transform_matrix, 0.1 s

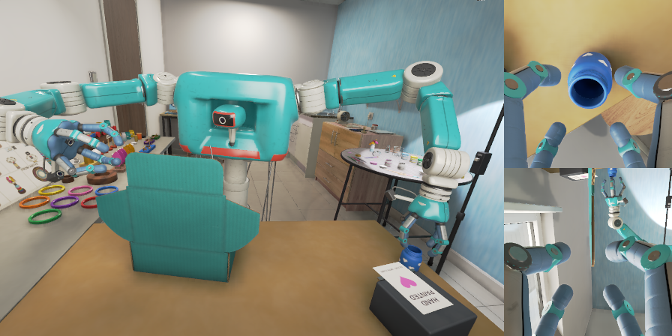R 535 -145 289, -6 97 -25, -69 14 71, 44, tips 0 -28 122, 29 0 123, 0 29 123, -29 0 123. L 363 558 77, 9 -5 -99, -95 -32 -7, 63, tips 0 38 123, 38 0 123, 0 -38 123, -38 0 123. Base. Camera 919 182 425, -94 -11 -32, -14 99 6
right matrix: -0.719 -0.692 -0.062 0.535 -0.215 0.136 0.967 -0.145 -0.661 0.709 -0.247 0.289; gripper: 0.044; thumb: 0.000 -0.028 0.122; index: 0.029 0.000 0.123; middle: 0.000 0.029 0.123; ring: -0.029 0.000 0.123
left matrix: 0.311 -0.946 0.093 0.363 -0.948 -0.316 -0.046 0.558 0.073 -0.074 -0.995 0.077; gripper: 0.063; thumb: 0.000 0.038 0.123; index: 0.038 0.000 0.123; middle: 0.000 -0.038 0.123; ring: -0.038 0.000 0.123
base: 0.000 0.000 0.000

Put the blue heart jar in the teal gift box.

right gripper: 0.045; thumb: 0.000 -0.029 0.122
left matrix: 0.311 -0.946 0.092 0.365 -0.948 -0.316 -0.046 0.557 0.073 -0.073 -0.995 0.067; gripper: 0.053; thumb: 0.000 0.034 0.123; index: 0.034 0.000 0.123; middle: 0.000 -0.034 0.123; ring: -0.034 0.000 0.123
